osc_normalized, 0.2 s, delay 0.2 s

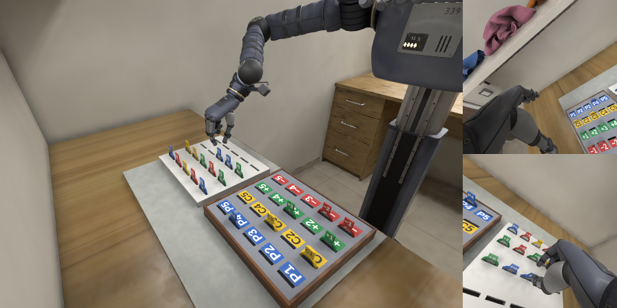R 540 -329 964, 7 -1 -100, 98 -18 7, 8, tips 15 30 125, 15 64 125, 7 44 74, -10 40 66, -21 39 59. L 580 81 1329, 0 0 -100, -100 0 0, 96, tips 15 12 123, 21 -106 124, 4 -106 125, -13 -107 122, -28 -104 102. Base. Camera 917 211 1325, -52 -67 -53, -78 63 -3

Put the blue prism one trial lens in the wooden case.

[0.001, -0.004, -0.026, -0.003, 0.006, 0.000, 0.82, 0.000, 0.000, 0.000, 0.000, 0.000, 0.000, 0.000, 0.000, 0.000, 0.000, 0.000, 0.000, 0.000, 0.000, 0.000, 0.000, 0.000, 0.000, 0.000, 0.000, 0.000, -1.00, 0.000, 0.000, 0.000, 0.000, 0.000, 0.000, 0.000, 0.000, 0.000, 0.000, 0.000, 0.000, 0.000, 0.000, 0.000, 0.000, 0.000, 0.000]
